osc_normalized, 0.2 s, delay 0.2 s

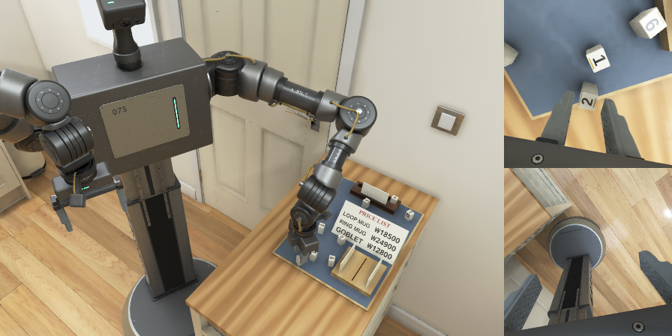R 335 -193 432, 0 0 -100, 0 -100 0, 110. L 427 318 57, 0 0 -100, 99 -14 0, 32. Base. Camera 1027 -174 1129, -65 35 -68, 47 88 0

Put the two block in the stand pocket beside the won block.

[0.000, 0.000, 0.000, 0.000, 0.000, 0.000, -1.00, 0.000, 0.002, -0.014, 0.000, 0.000, 0.000, 0.96, 0.000, 0.000, 0.000]
